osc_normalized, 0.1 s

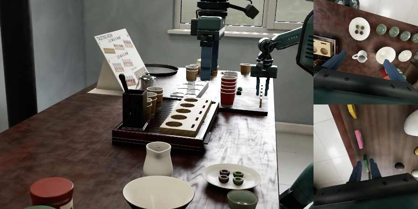R 257 -499 45, -1 0 -100, 100 0 -1, 24. L 381 387 301, 0 0 -100, 0 100 0, 110. Base. Camera 264 1299 476, 24 -93 -27, -97 -26 2

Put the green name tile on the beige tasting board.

[0.000, 0.000, 0.000, 0.000, 0.000, 0.000, 0.56, 0.000, 0.000, 0.000, 0.000, 0.000, 0.000, -1.00, 0.000, 0.000, 0.000]
